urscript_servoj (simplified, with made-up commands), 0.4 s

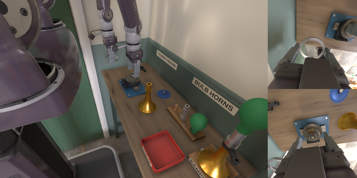R joints -46 64 8 77 0 31 45, 392 154 105, 0 0 -100, 1 -100 0, 77. L joints 25 30 34 116 -7 -1 -19, 308 307 135, 1 0 -100, -2 -100 0, 87. Torso joints 853. Base. Camera 168 -416 474, 29 72 -63, 93 -37 0
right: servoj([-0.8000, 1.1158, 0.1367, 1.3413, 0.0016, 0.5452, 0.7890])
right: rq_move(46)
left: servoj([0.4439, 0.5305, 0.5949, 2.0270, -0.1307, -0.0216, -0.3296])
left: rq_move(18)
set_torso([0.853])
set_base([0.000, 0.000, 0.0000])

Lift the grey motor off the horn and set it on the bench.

right: servoj([-0.8022, 1.1932, 0.1487, 1.2871, -0.0065, 0.5032, 0.7982])
left: servoj([0.4441, 0.5332, 0.5895, 2.0310, -0.1338, -0.0233, -0.3268])
left: rq_move(49)
